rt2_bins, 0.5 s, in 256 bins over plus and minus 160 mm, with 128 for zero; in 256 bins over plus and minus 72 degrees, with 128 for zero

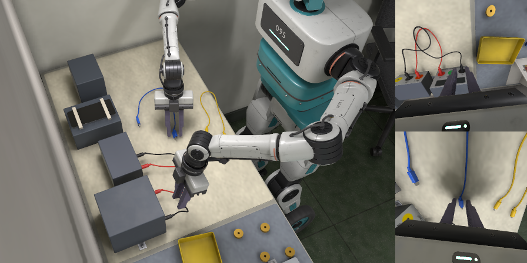R 464 -87 19, 11 23 -97, -90 45 0, 30. L 599 212 130, 24 -2 -97, 8 100 0, 26. Base. Camera 874 779 1354, -29 -50 -81, -88 48 2

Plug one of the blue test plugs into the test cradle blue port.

0 126 126 145 127 126 128 195 119 109 124 126 131 140 196 128 128 128
